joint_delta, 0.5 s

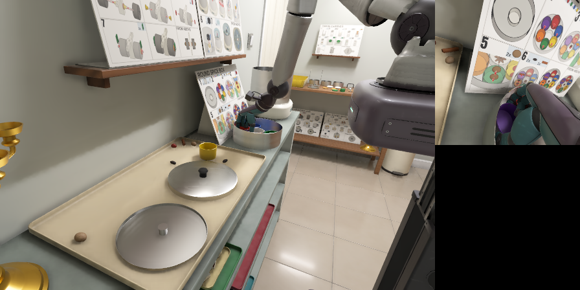R joints 38 64 -3 100 -33 -24 30, 494 -288 44, 6 11 -99, 86 -51 0, 36, tips 15 11 124, 15 81 125, 6 44 73, -10 40 65, -22 39 58. Torso joints 864. Base. Camera 199 620 400, 38 -84 -40, -90 -43 4

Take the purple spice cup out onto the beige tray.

R512454514523480525510484t501516498i501484498m500500494r500500495l501501495 B500500500
